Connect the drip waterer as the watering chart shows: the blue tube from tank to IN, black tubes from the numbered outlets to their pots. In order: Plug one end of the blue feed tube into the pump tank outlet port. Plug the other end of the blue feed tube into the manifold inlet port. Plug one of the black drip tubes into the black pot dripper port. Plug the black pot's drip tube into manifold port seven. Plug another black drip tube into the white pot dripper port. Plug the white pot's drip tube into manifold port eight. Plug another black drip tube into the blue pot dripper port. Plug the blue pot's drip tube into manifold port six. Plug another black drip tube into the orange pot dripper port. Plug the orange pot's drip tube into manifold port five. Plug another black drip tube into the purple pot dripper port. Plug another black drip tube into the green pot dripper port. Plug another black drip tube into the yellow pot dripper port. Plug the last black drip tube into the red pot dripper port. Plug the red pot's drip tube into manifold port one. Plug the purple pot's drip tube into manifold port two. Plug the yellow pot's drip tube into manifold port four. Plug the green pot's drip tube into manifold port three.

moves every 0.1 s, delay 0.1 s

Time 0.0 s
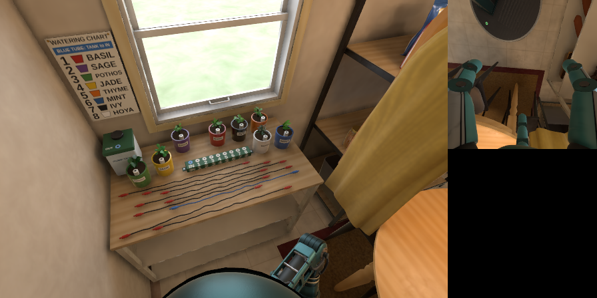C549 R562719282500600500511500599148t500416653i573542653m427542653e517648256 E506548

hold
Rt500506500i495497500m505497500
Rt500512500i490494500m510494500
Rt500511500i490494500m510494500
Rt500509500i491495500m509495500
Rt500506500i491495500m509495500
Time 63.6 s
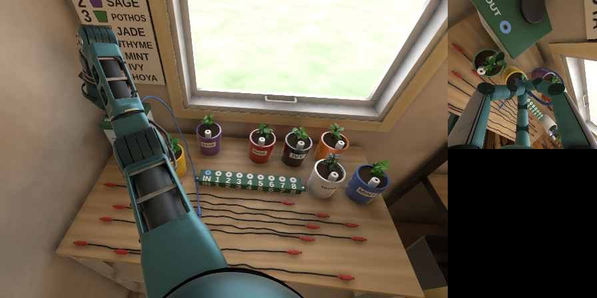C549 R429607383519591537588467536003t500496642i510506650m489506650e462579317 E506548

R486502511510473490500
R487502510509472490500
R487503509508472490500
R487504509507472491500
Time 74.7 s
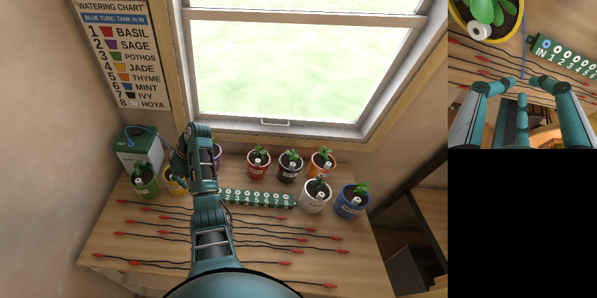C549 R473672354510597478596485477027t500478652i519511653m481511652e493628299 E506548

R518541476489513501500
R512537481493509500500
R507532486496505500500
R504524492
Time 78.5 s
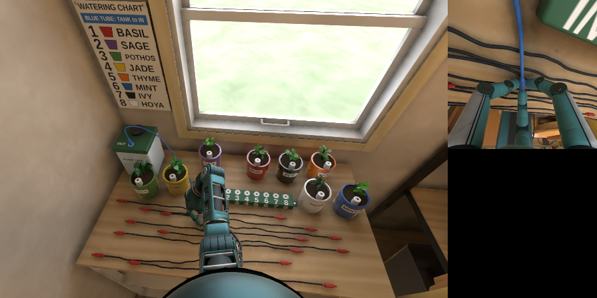C549 R480705337508593464594481473014t500485652i513508651m487508652e498637288 E506548

hold
hold
hold
hold
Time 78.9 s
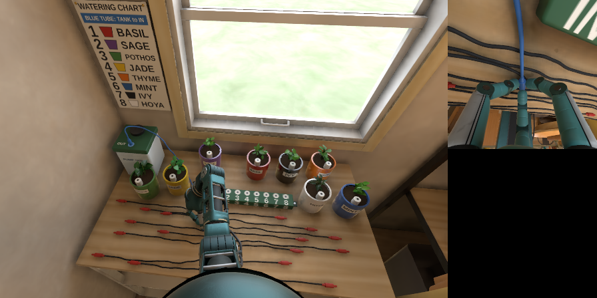C549 R480705337508593464594481473014t500485652i513508651m487508652e498637288 E506548

Ri495497498m494503500
Rm491505500
Rm490506499
Rm492504500
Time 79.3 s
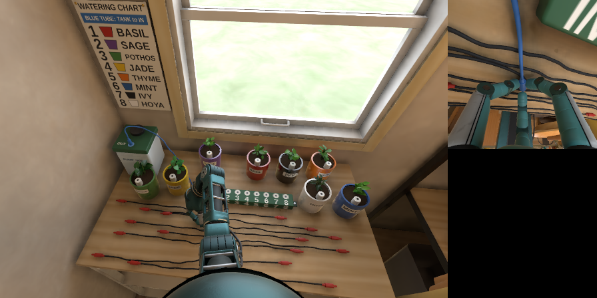C549 R480705337508593464594481473017t500486651i513508651m482511652e498637288 E506548

Rm501500500
Rm505497501
hold
hold
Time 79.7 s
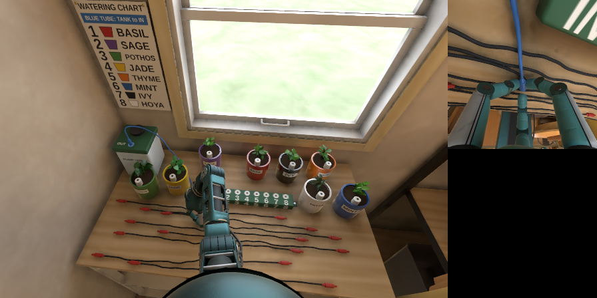C549 R480705337508593464594481473018t500486651i513508651m480511652e498638288 E506548

hold
hold
hold
hold
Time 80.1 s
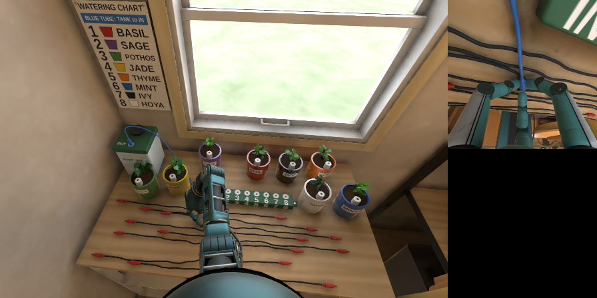C549 R480705337508593464594481473016t500486651i513508651m483510652e498638288 E506548

Rt500492501i506503502m499501500
Rt500485501i512507502m495503500
R499505498t500483501i513508502
R499504498t500483502i514508503
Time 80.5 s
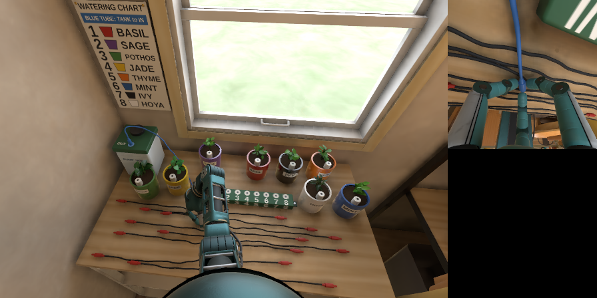C549 R480705336508593464594481473023t500481650i515509650m480511652e498638288 E506548

Rt500485504i513507504
Rt500487504i511506503
Rt500498501i497499499m508496497
Rt500510497i484491493m519489491
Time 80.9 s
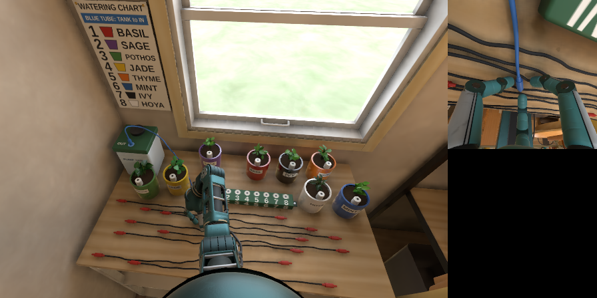C549 R480705336508593464595482473034t500475650i521512651m478513652e498638288 E506548

Rt500519492i473485485m528484483
Rt500520492i475485484m524486484
Rt500511496i488493494m513492493
Rt500503501i498499501m505497499
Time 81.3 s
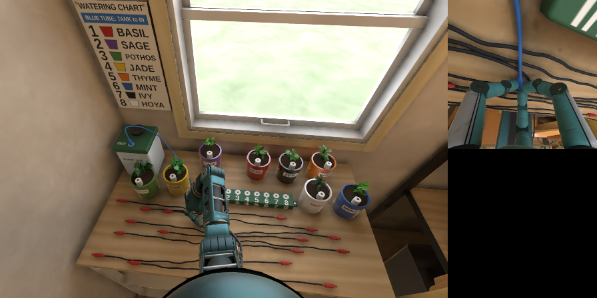C549 R480705336508593463595482473007t500484647i508505645m491505646e499638287 E506548

R500502501t500496503i505503504m497502503
R500500502t500494503i508505504m494503503
R500497505t500494502i509505504m493504503
R499492510t500498502i504502503m496502503
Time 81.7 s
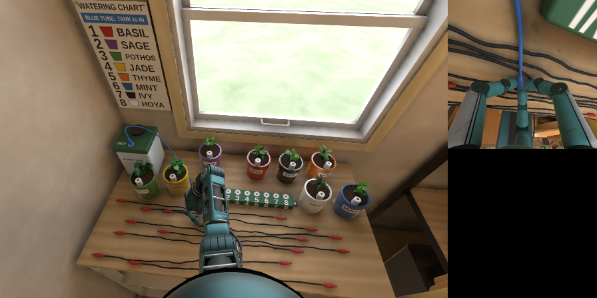C549 R480705336508593463594481473016t500480650i513507649m488507649e499638287 E506548

R497486515t500496502i508505503m491505503
R496477515t500496501i507504502m492505502
R497472511
R499481505
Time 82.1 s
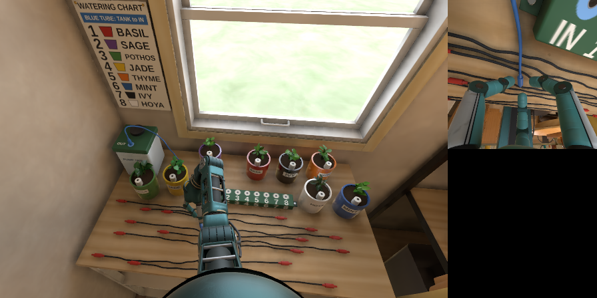C549 R479698341508593464594481473032t500475652i521512652m479512652e498634292 E506548

R500493502
R500499500
hold
hold
hold
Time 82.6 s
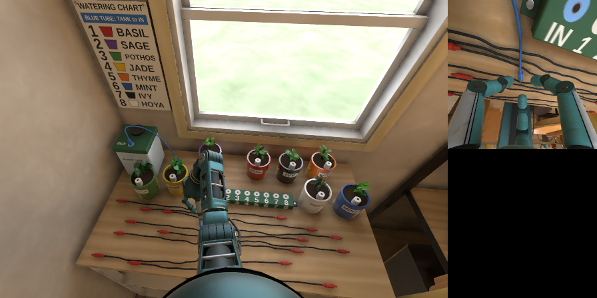C549 R479694342508593464594481473036t500474652i522513653m477513652e498634293 E506548

R500509495t500504500i497498500m503498500
R500517491500501500500t500508497i489494495m510494496
R500521488t500501500i498499500m501499500
R499520489500501500500t500503499i495497498m505497498
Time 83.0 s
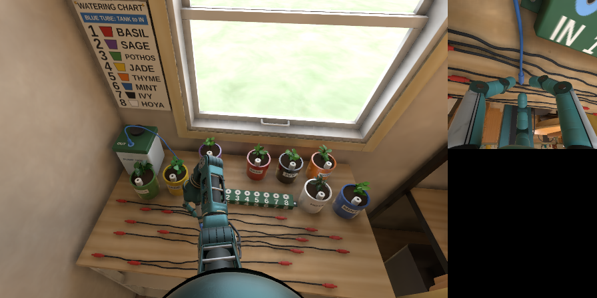C549 R479699340508593463594481472024t500479651i517510651m483510651e498635291 E506548

R500517491t500512495i485491492m515491492
R501513494t500501500i498499500m501499500
R501509496t500507497i491495495m510494495
R501507497t500491505i512507506m489506506
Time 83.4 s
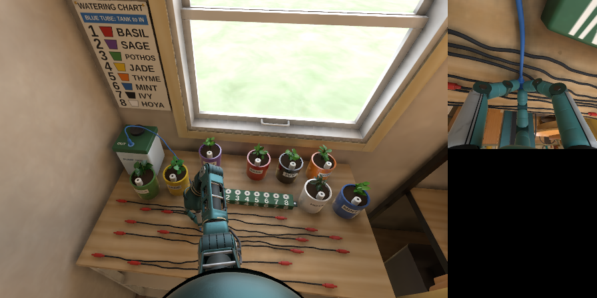C549 R479705337507593463594481472009t500484649i510506648m491505647e498637288 E506548

Rt500492504i510506504m487507507
Rt500490505m485509509
R501507498t500492503m484509508
Rt500492503i505503502
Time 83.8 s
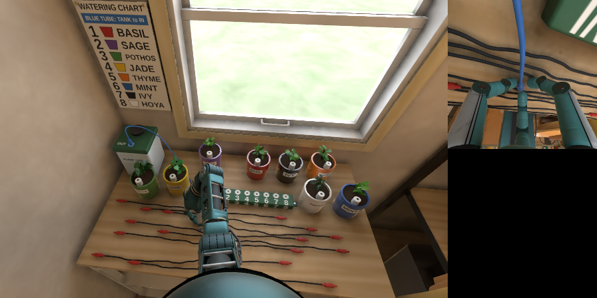C549 R479705337507593463594482471024t500481651i516509651m481511653e498637289 E506548

Rt500491504i506503503m501500500
R501507498499500499500m505497498
Rt500497503i503502503m507496498
Rt500505502i497498502m510494499
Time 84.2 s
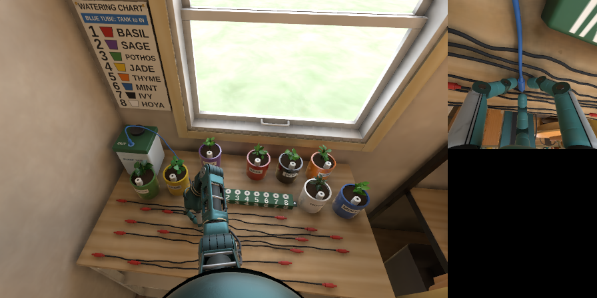C549 R478705337507593464594482471025t500481651i516509651m479512654e498637289 E506548

Rt500502501i500500501m505497499
Rt500509497i489494495m513492494
Rt500510496i486492493m515491492
Rt500506498i491495496m511494495
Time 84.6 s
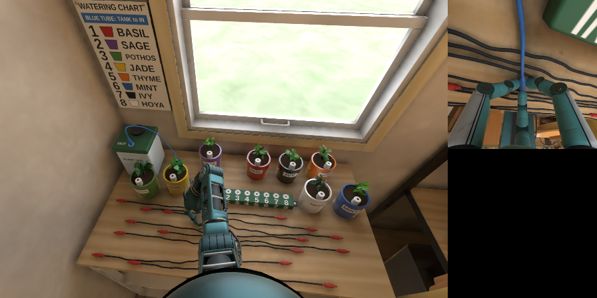C549 R479705337507593463594482471014t500486651i513507651m485509652e498637288 E506548

Rt500506498i491495496m511494495
Rt500507497i490494495m512493494
Ri489493494
Rt500508496i488493493m514492493
Rt500509495i487492492m515492492
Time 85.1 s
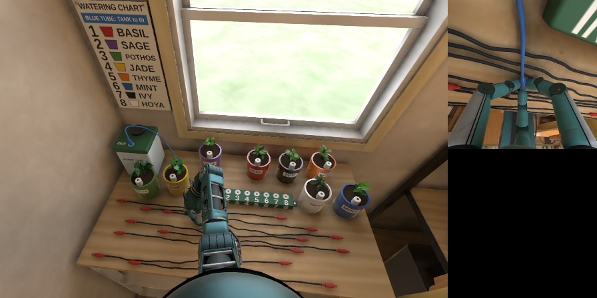C549 R479705337507593463594481471012t500487651i512507651m486508652e498637289 E506548

Rt500510495i486492492m516491491
R501506499t500511495i485491492m517490491
hold
Rt500510495i486492492m511493495
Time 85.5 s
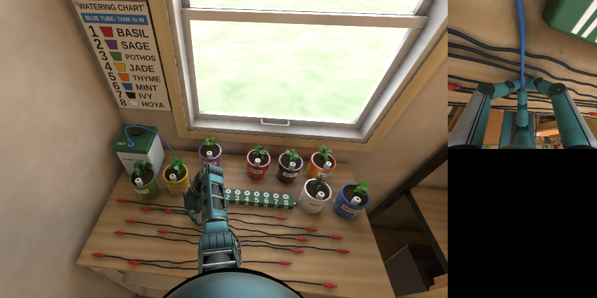C549 R479705337507592463594481471009t500487651i512507651m489506650e498637289 E506548

Rt500511495i485491491m512493494
Rt500512494i484490490m513492493
Rt500513493i483490489m514492492
Ri482489488m515491492
Rt500514492i481489487m516491491
Rm500500498
Rm491505499
hold
Rm491505499
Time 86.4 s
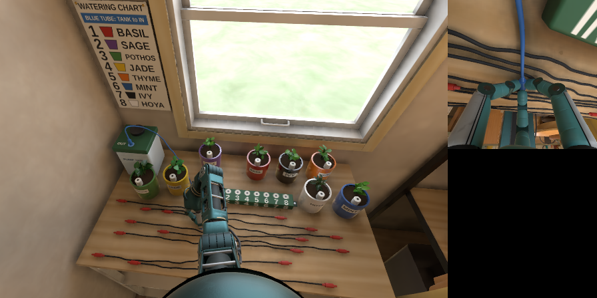C549 R479705337507593463594481471010t500488650i511507651m488507649e498637289 E506548

Rm498501500
Rm502499501
hold
hold
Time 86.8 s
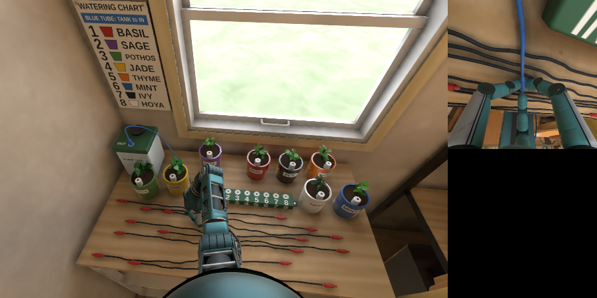C549 R479705337507593463594481471015t500488650i511507651m481511649e498637289 E506548

hold
hold
R501497499499501499500
R501489500
R499480505503496501500
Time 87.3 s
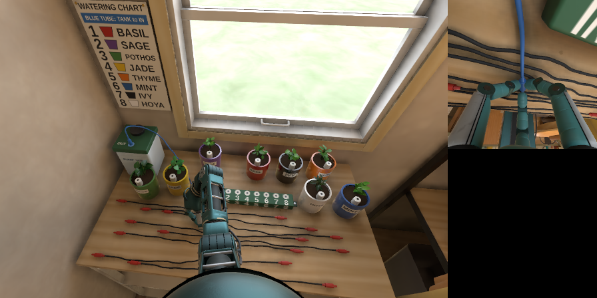C549 R479705336508593463594481471013t500488650i511506651m483510649e498637288 E506548

R498475509508488503500
R497476512513481504500
R496479513516476504500
R495484513517474503500
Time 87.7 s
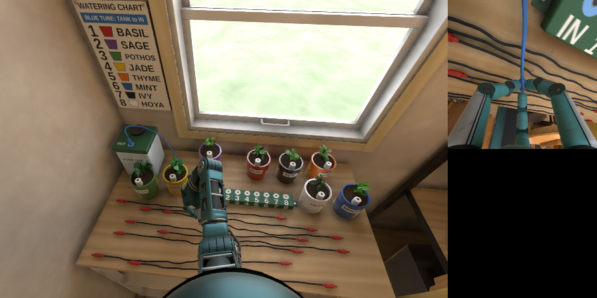C549 R478696340509596474598486484013t500488650i511506651m483510649e498638286 E506548

R494487513518473502500
R494490511518473501500
R494491510517473500500
R493492509517473499500
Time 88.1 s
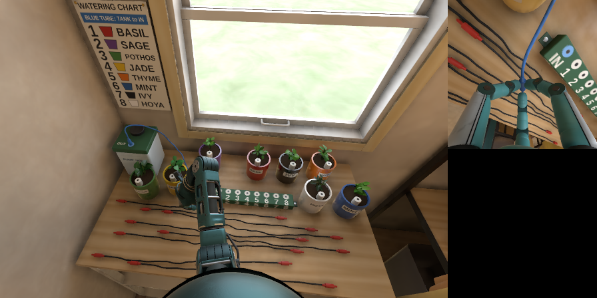C549 R476690346510599504598489519013t500488650i511506651m483510649e497640282 E506548

R493493509516473499500
R493494508516473498500
R493494507516473498500
R492495505516473497500
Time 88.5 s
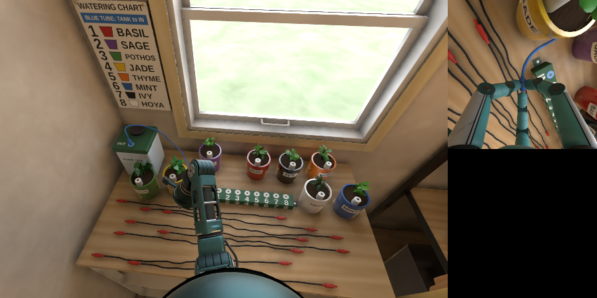C549 R473687351505595531583479551013t500488650i511506651m483510649e496642278 E506548

R492495505516473497500
R493496504515473496500
R493496503514473496500
R492497502514473495500
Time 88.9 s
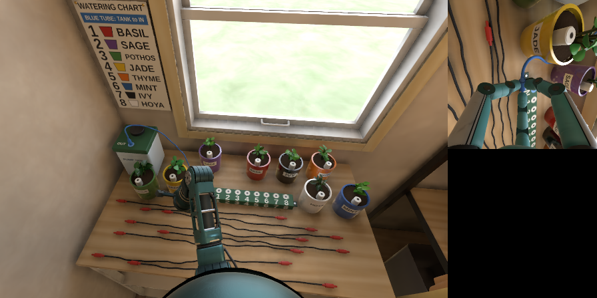C549 R470684353493585551557461572013t500488650i511506651m483510649e497644274 E506548

R492497501514473494500
R493498500514473494500
R493498500514473494500
R493499499514473493500
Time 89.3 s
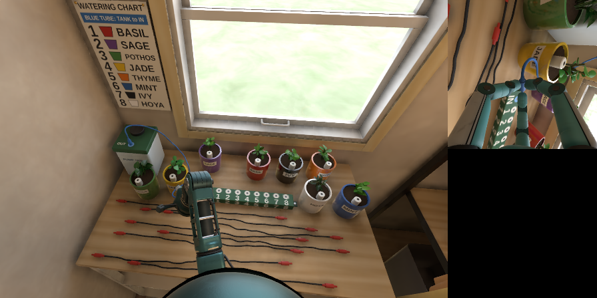C549 R466683354476575562523443579013t500488650i511506651m483510649e497646270 E506548

R493499498513473492500
R494499497512474492500
R494500496512474491500
R494501495512473490500
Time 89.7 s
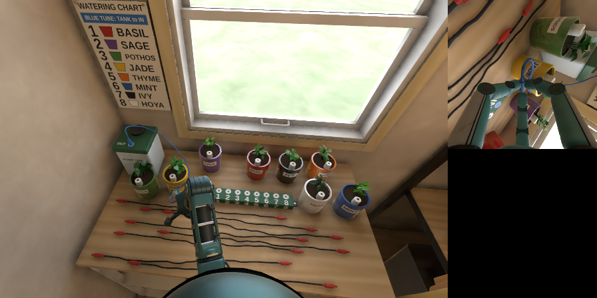C549 R463682353459567563487428568013t500488650i511506651m483510649e498647267 E506548

R494500495512473490500
R494501495512473490500
R494502494511473490500
R495503493511472489500
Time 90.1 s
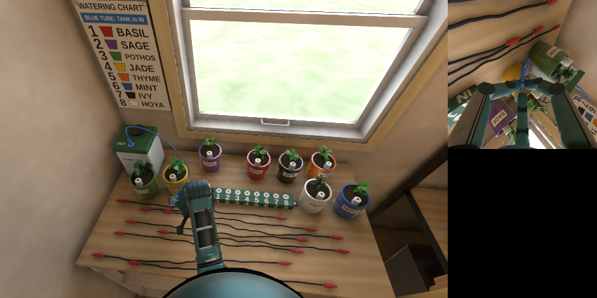C549 R460682351445563555454422543013t500488650i511506651m483510649e498647264 E506548

R496503493510472488500
R497504493510473488500
R497505493510473488500
R497506492510472487500
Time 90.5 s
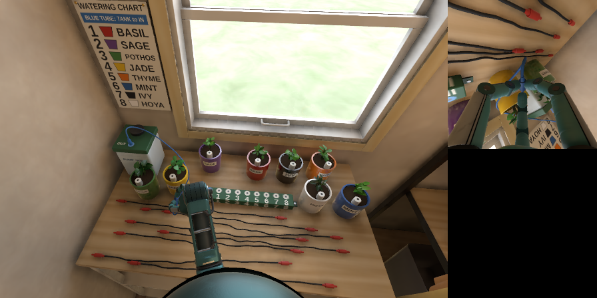C549 R458684348437566541431428508013t500488650i511506651m483510649e498648263 E506548

R497507493509472487500
R498508493509473487500
R498509492509473486500
R499510491508472486500
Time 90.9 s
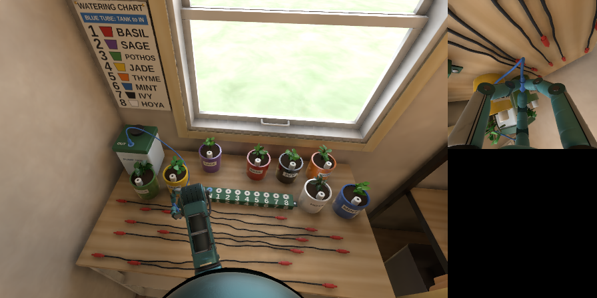C549 R457687345436573524423444469013t500488650i511506651m483510649e497648263 E506548

R499511492507472486500
R500513492507472486500
R500515492507473486500
R500516492506474487500
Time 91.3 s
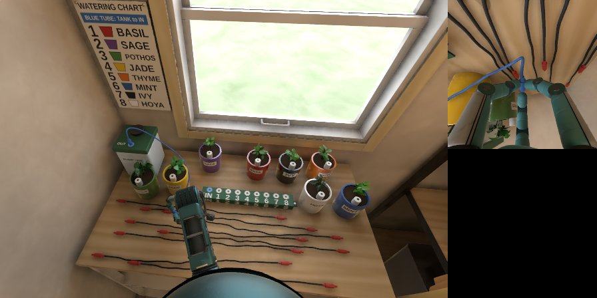C549 R457692341446584508434464434013t500488650i511506651m483510649e496648262 E506548

R500517493505477488500
R501518494504481490500
R501520495503486493500
R501518497
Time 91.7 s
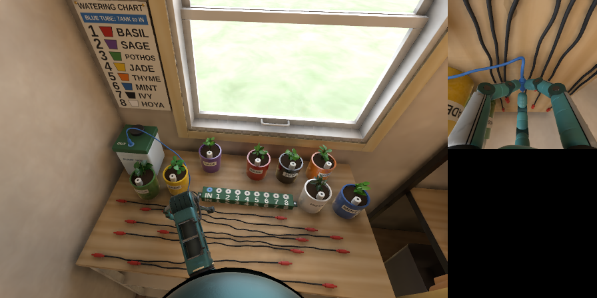C549 R457699338460592499455480413013t500488650i511506651m483510649e496648261 E506548

R500515499
R500509500500502501500
hold
hold
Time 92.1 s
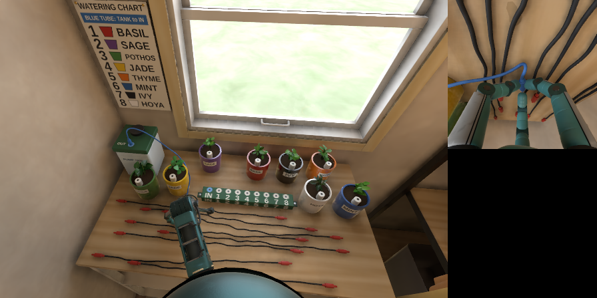C549 R457705337463593498460482410013t500488650i511506651m483510649e496648261 E506548

hold
hold
hold
hold
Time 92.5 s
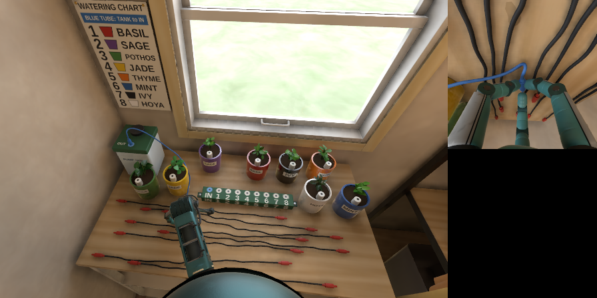C549 R457705337462593499459482411013t500488650i511506651m483510649e496648261 E506548

R500502500
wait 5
R500502500499500500500t500512494i484491490m501499500
Rt500505498i493496496m501500500
Rt500499500i501500500m499500500
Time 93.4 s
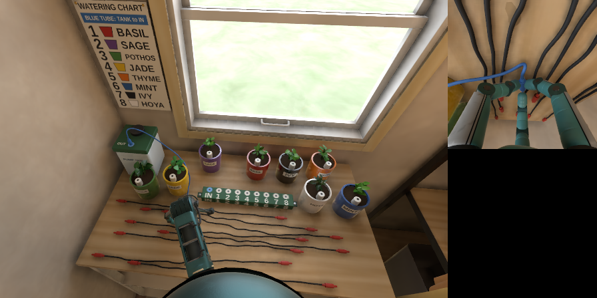C549 R457705337462593498459482411013t500488650i511506651m484509649e496648261 E506548

Rt500499500m498501500
Rt500498500i501501500m497502500
Rt500498500i501501500
Rm499500500
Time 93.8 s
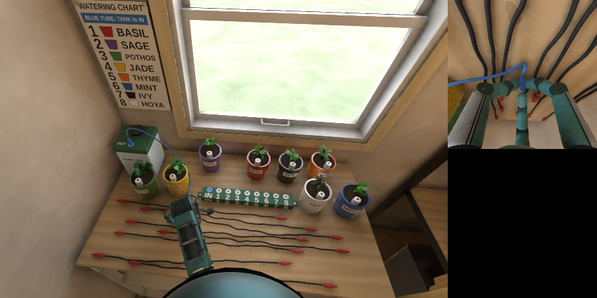C549 R457705337462593498459481411016t500486650i513507651m482510649e496648261 E506548

Rm502499500
Rm503498500
R501501500t500499500m504498500
R501500500t500498500i501501500m504498499
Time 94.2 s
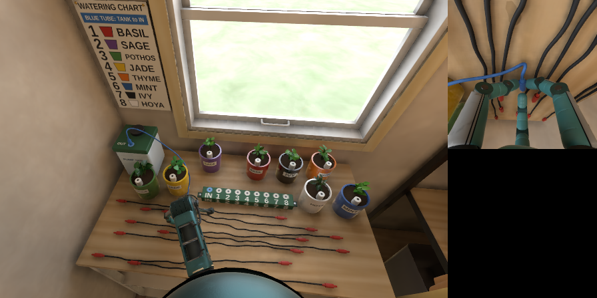C549 R457705337462593498459481411017t500485650i513508651m483510649e496648261 E506548

R501498500500500500500m503499499
R500494500m501499500
R500483500500501501500
R499472500499503502500t500501500
